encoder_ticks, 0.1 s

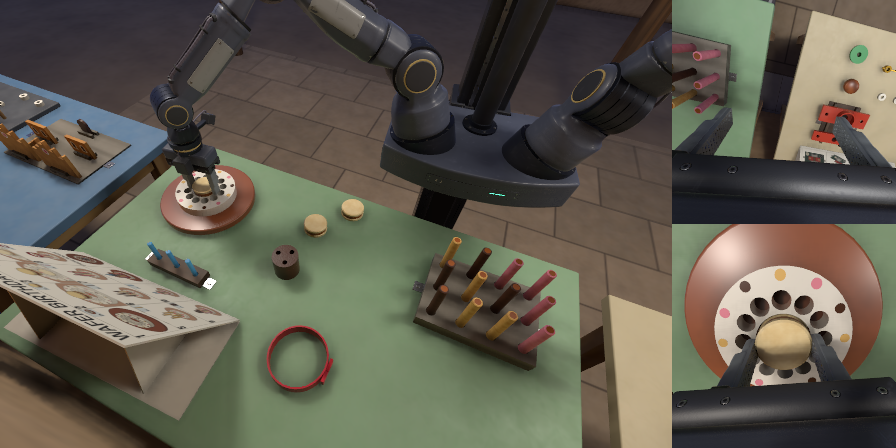R joints 67 41 16 75 -28 51 -42, 330 -644 57, 0 0 -100, 0 100 0, 57. L joints 3 11 -4 94 -20 73 -1, 426 323 305, 0 0 -100, 0 100 0, 110. Torso joints 580. Base. Camera 813 -168 659, -61 -16 -78, -28 96 3
2811,2519,2227,2896,1734,2626,1573,57,2079,2177,1998,3122,1821,2877,2034,110,580,0,0,2048

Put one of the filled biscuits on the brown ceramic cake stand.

2810,2520,2227,2896,1733,2626,1575,82,2079,2177,1998,3122,1821,2877,2034,110,580,0,0,2048
